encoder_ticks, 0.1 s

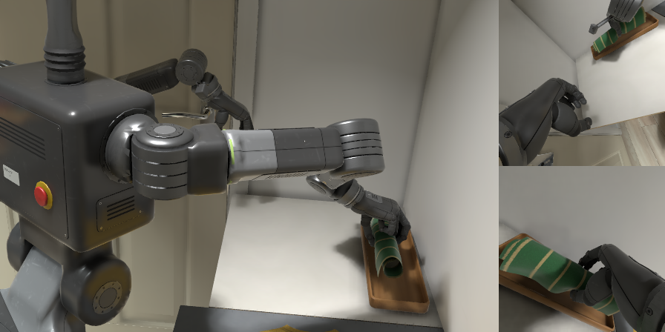R joints 92 33 -126 80 -138 78 -55, 594 -349 83, 17 -25 -95, 54 -78 30, 41, tips 14 13 125, 23 69 126, 6 69 125, -10 41 57, -21 40 52. L joints 63 31 -54 103 58 -78 17, 506 65 214, 0 0 -100, -75 66 0, 29, tips 15 -25 124, 21 -68 125, 4 -68 125, -12 -69 122, -27 -71 109. Torso joints 321. Base. Camera -547 -852 818, 70 57 -43, 65 -76 5
3090,2423,613,2963,476,2931,1419,41,14,13,125,23,69,126,6,69,125,-10,41,57,-21,40,52,2762,2398,1438,3216,2705,1156,2239,29,15,-25,124,21,-68,125,4,-68,125,-12,-69,122,-27,-71,109,321,0,0,2048

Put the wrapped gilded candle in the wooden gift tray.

3077,2433,609,2903,466,2875,1388,26,17,43,118,23,54,122,6,58,122,-11,42,57,-21,41,51,2762,2398,1438,3215,2705,1156,2239,29,15,-25,124,21,-68,125,4,-68,125,-13,-69,122,-28,-70,109,321,0,0,2048
